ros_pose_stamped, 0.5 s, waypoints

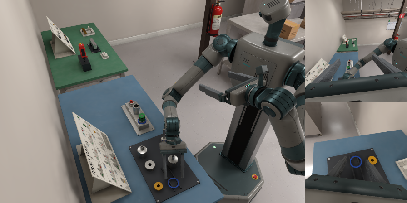R 707 8 56, 38 49 -79, 79 -61 1, 72. L 547 38 577, -24 -92 -31, -97 22 9, 128. Base. Camera 1185 405 1076, -50 -57 -65, -75 66 -1
right_pose: {position: {x: 0.7067, y: 0.0084, z: 0.0558}, orientation: {x: -0.849, y: -0.416, z: -0.295, w: 0.141}}
right_gripper: {position: 0.0724}
left_pose: {position: {x: 0.5468, y: 0.0384, z: 0.5767}, orientation: {x: 0.525, y: -0.616, z: 0.338, w: 0.481}}
left_gripper: {position: 0.1280}
base: {forward: 0.0000, left: 0.0000, turn_left: 0.000}

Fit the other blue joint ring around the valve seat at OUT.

right_pose: {position: {x: 0.7172, y: 0.0206, z: 0.0250}, orientation: {x: -0.849, y: -0.416, z: -0.295, w: 0.141}}
left_pose: {position: {x: 0.5470, y: 0.0386, z: 0.5766}, orientation: {x: 0.525, y: -0.616, z: 0.339, w: 0.480}}
